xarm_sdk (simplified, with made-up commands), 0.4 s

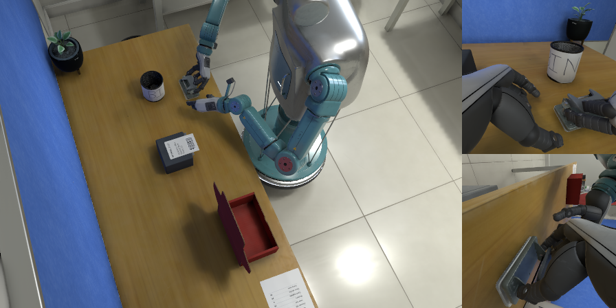R 472 -111 30, 69 11 -72, -17 99 -1, 44, tips 14 7 124, 14 88 125, 7 46 60. L 462 -18 49, 12 -70 -71, -99 -15 -2, 48, tips 15 -4 124, 16 -90 125, 6 -44 74. Base. Camera 670 928 1600, -16 -40 -90, -97 25 6
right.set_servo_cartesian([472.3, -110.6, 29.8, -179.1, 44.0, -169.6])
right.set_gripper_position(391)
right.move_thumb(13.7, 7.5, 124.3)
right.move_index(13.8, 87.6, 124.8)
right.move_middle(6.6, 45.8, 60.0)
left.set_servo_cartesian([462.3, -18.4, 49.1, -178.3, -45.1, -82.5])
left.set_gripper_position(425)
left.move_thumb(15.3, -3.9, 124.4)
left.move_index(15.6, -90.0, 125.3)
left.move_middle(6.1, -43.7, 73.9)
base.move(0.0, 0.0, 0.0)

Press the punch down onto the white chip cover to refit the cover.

right.set_servo_cartesian([474.1, -115.0, 15.2, -175.8, 44.4, -167.3])
right.set_gripper_position(227)
right.move_thumb(21.0, 69.9, 99.8)
right.move_index(23.0, 27.4, 101.2)
right.move_middle(6.6, 44.8, 63.2)
left.set_servo_cartesian([462.7, -18.6, 48.9, -178.3, -45.0, -82.5])
left.set_gripper_position(421)
left.move_thumb(15.1, -4.3, 124.5)
left.move_index(15.6, -89.8, 125.3)
left.move_middle(6.1, -43.6, 73.3)
base.move(0.0, 0.2, 0.0)
